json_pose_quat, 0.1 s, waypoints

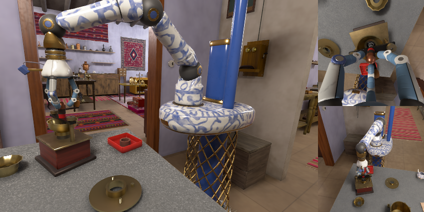R 626 -30 1007, -1 2 -100, -38 -92 -1, 36, tips 0 -25 146, 22 13 146, -23 13 147. Base. Camera 641 644 1140, -52 -83 -22, -85 53 4
{"arm": {"position": [0.626, -0.030, 1.007], "rotation": [0.007, -0.981, 0.195, 0.006], "gripper": 0.036, "thumb": [0.000, -0.025, 0.146], "index": [0.022, 0.013, 0.146], "middle": [-0.023, 0.013, 0.147]}, "base": [0.000, 0.000, 0.000]}

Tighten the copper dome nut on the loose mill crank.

{"arm": {"position": [0.625, -0.031, 1.007], "rotation": [0.007, -0.999, -0.052, 0.003], "index": [0.022, 0.013, 0.145]}}
